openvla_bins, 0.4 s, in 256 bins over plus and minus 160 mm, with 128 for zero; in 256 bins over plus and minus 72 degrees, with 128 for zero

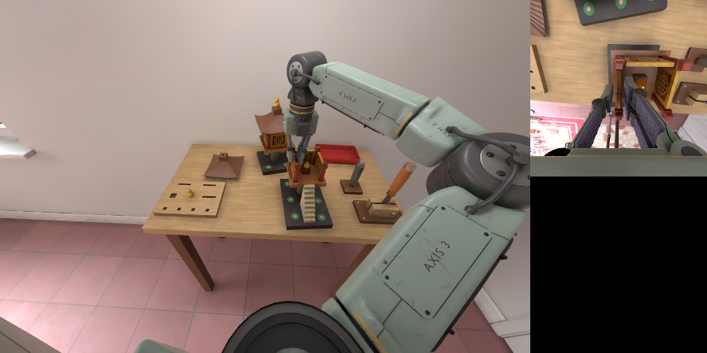R 96 -64 595, 0 73 68, 100 -4 4, 17. Base. Camera 547, 0 -73 -68

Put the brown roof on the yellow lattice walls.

98 107 120 128 130 130 106 128 128 128
